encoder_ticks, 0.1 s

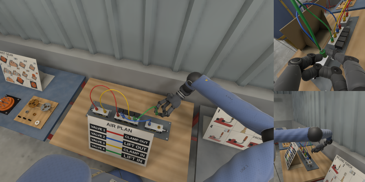R joints 100 44 -108 102 -70 58 129, 609 -143 184, -64 49 -59, 76 51 -39, 0, tips 0 -1 169, 15 27 177, -15 -25 119. Torso joints 715. Base. Camera 195 -134 1063, 52 19 -84, 33 -94 -1
3190,2547,815,3205,1250,2709,3512,0,0,-1,169,15,27,177,-15,-25,119,715,0,0,2048

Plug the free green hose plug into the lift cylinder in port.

3172,2591,794,3239,1256,2707,3523,1,0,16,156,15,3,169,-15,-25,119,713,0,0,2048
